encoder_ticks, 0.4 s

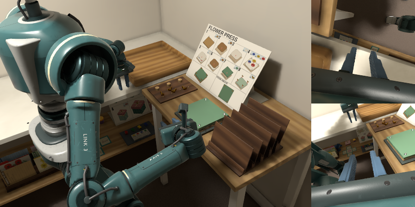R joints -39 34 33 120 -68 79 -83, 267 -278 184, 31 87 -38, 94 -33 1, 32. L joints 50 51 -78 112 -121 81 -32, 372 205 66, 1 0 -100, -100 5 -1, 30. Torso joints 488. Base. Camera -162 -833 793, 46 66 -60, 78 -62 -9
1603,2440,2419,3409,1274,2946,1109,32,2619,2625,1155,3325,675,2967,1687,30,488,0,0,2048

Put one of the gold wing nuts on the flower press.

1606,2441,2416,3404,1274,2947,1108,32,2620,2622,1155,3321,676,2969,1687,30,488,8,-7,2048
